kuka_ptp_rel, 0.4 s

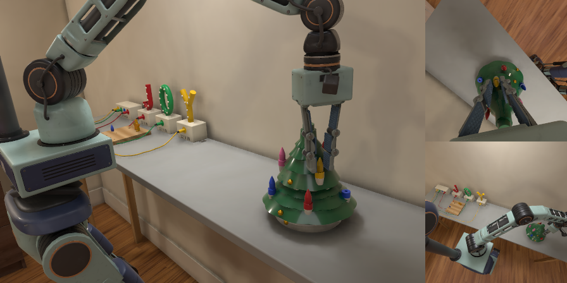R joints 49 46 -14 71 11 64 -124, 358 -512 158, 0 0 -100, -87 49 0, 23. Torso joints 381. Base. Camera -198 -901 438, 57 76 -32, 78 -62 -8

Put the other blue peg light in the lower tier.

PTP_REL {A1 -0.07, A2 -2.48, A3 -0.12, A4 -2.51, A5 -0.79, A6 4.87, A7 0.71}
GRIP(25.6)
